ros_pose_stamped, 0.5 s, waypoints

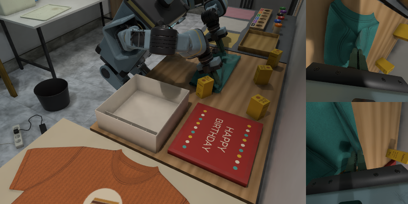R 527 -130 35, 55 -1 -83, 83 -1 55, 5. L 458 169 63, 51 -1 -86, 86 -1 51, 2. Base. Camera 714 -1099 683, -38 67 -64, 87 49 0
right_pose: {position: {x: 0.5272, y: -0.1303, z: 0.0346}, orientation: {x: 0.683, y: 0.672, z: 0.201, w: 0.206}}
right_gripper: {position: 0.0052}
left_pose: {position: {x: 0.4584, y: 0.1694, z: 0.0627}, orientation: {x: 0.685, y: 0.678, z: 0.187, w: 0.191}}
left_gripper: {position: 0.0025}
base: {forward: 0.0000, left: 0.0000, turn_left: 0.000}

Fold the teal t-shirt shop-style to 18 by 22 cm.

right_pose: {position: {x: 0.5250, y: -0.1297, z: 0.0309}, orientation: {x: 0.680, y: 0.668, z: 0.212, w: 0.216}}
right_gripper: {position: 0.0066}
left_pose: {position: {x: 0.4499, y: 0.1695, z: 0.0509}, orientation: {x: 0.682, y: 0.674, z: 0.199, w: 0.200}}
left_gripper: {position: 0.0000}
